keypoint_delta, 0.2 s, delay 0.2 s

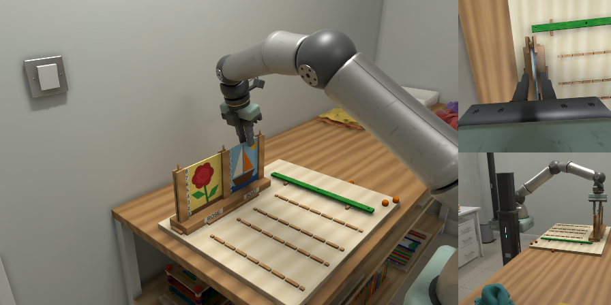R 44 404 1002, 19 96 20, 72 0 -69, 21. Base. Camera 593, -1 40 92, 100 2 0

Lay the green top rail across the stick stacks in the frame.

R515464492499501505497504475 B500500500
